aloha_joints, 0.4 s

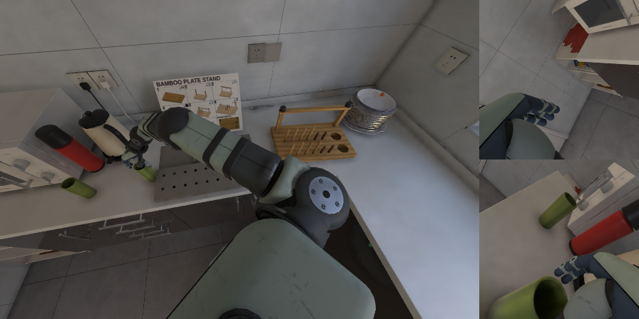R joints 103 -14 -10 52 -29 -14 -9, 660 -29 914, -1 0 -100, 76 65 -1, 68, tips 12 -2 105, 20 79 105, 5 80 105, -8 34 55. L joints 157 -8 -58 121 -31 -10 6, 411 457 1154, 0 0 -100, -82 -58 0, 81, tips 13 10 103, 18 -89 104, 3 -89 105, -11 -90 102. Torso joints 781. Base. Head -48 56. Camera 103 -51 1502, 37 -41 -83, -74 -67 0
[2.744, -0.142, -1.011, 2.107, -0.540, -0.177, 0.102, 1.00, 0.013, 0.010, 0.103, 0.018, -0.089, 0.104, 0.003, -0.089, 0.105, -0.011, -0.090, 0.102, 1.802, -0.238, -0.175, 0.906, -0.507, -0.237, -0.160, 0.85, 0.012, -0.002, 0.105, 0.020, 0.079, 0.105, 0.005, 0.080, 0.105, -0.008, 0.034, 0.055, 0.781, 0.000, 0.000, 0.000, -0.837, 0.986]

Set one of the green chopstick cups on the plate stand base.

[2.744, -0.142, -1.011, 2.108, -0.540, -0.177, 0.102, 1.00, 0.013, 0.010, 0.103, 0.018, -0.089, 0.104, 0.003, -0.089, 0.105, -0.011, -0.090, 0.102, 1.773, -0.236, -0.175, 0.884, -0.498, -0.231, -0.165, 0.79, 0.012, 0.000, 0.105, 0.019, 0.078, 0.105, 0.006, 0.079, 0.105, -0.008, 0.034, 0.056, 0.781, 0.000, 0.000, 0.000, -0.835, 0.986]
